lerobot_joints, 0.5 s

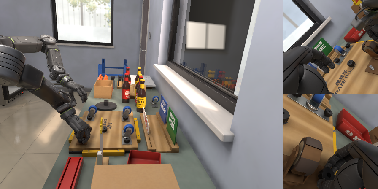R joints 94 13 -129 94 53 -68 124, 542 -63 53, 0 0 -100, 91 -42 0, 18, tips 17 23 104, 18 54 105, 5 53 105, -9 36 47, -18 35 42. L joints 98 60 -126 127 4 -34 90, 496 144 153, 32 -19 -93, -80 47 -37, 50, tips 13 -8 105, 20 -71 106, 5 -70 105, -9 -34 56, -18 -33 50. Torso joints 705. Base. Camera 694 -810 519, 13 94 -31, 99 -11 6
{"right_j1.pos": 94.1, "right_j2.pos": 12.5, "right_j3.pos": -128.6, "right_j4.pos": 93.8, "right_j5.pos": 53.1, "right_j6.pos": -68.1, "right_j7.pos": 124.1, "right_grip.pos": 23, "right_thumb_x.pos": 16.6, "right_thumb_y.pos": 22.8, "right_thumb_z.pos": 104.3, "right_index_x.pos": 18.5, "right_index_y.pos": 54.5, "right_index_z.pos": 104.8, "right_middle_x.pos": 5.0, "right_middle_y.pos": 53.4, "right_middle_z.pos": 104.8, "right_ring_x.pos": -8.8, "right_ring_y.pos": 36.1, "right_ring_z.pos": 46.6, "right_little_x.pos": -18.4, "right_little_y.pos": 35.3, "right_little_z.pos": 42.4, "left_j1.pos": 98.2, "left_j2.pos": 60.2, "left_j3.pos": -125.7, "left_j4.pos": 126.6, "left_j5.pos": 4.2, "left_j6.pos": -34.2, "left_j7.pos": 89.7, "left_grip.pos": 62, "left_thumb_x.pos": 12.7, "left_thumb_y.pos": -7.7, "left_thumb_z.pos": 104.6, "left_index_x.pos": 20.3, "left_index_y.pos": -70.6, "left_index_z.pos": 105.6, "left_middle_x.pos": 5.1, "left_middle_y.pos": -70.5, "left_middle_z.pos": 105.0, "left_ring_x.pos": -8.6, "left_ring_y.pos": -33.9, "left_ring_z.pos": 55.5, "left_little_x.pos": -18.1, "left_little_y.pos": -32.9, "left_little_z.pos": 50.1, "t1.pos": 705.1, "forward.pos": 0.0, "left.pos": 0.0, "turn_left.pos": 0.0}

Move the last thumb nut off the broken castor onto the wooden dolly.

{"right_j1.pos": 94.8, "right_j2.pos": 14.7, "right_j3.pos": -129.5, "right_j4.pos": 96.2, "right_j5.pos": 48.9, "right_j6.pos": -63.0, "right_j7.pos": 119.2, "right_grip.pos": 4, "right_thumb_x.pos": 9.6, "right_thumb_y.pos": 52.8, "right_thumb_z.pos": 91.3, "right_index_x.pos": 17.5, "right_index_y.pos": 40.3, "right_index_z.pos": 99.8, "right_middle_x.pos": 4.7, "right_middle_y.pos": 39.5, "right_middle_z.pos": 98.1, "right_ring_x.pos": -8.6, "right_ring_y.pos": 35.9, "right_ring_z.pos": 46.8, "right_little_x.pos": -18.1, "right_little_y.pos": 35.4, "right_little_z.pos": 42.2, "left_j1.pos": 98.2, "left_j2.pos": 60.2, "left_j3.pos": -125.7, "left_j4.pos": 126.7, "left_j5.pos": 4.2, "left_j6.pos": -34.2, "left_j7.pos": 89.7, "left_grip.pos": 62, "left_thumb_x.pos": 13.2, "left_thumb_y.pos": -7.5, "left_thumb_z.pos": 104.6, "left_index_x.pos": 20.3, "left_index_y.pos": -70.6, "left_index_z.pos": 105.6, "left_middle_x.pos": 5.0, "left_middle_y.pos": -70.6, "left_middle_z.pos": 105.0, "left_ring_x.pos": -8.6, "left_ring_y.pos": -34.0, "left_ring_z.pos": 55.1, "left_little_x.pos": -17.8, "left_little_y.pos": -32.9, "left_little_z.pos": 49.6, "t1.pos": 705.1, "forward.pos": 0.0, "left.pos": 0.0, "turn_left.pos": 0.0}
